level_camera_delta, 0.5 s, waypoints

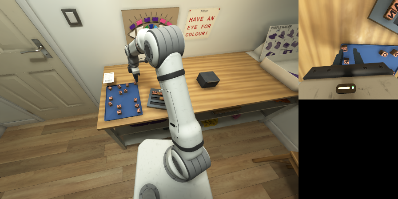R -101 545 597, 1 100 0, 32 0 -95, 32. Camera 620, 0 80 59, 100 0 0

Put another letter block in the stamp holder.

R487511511500500501500
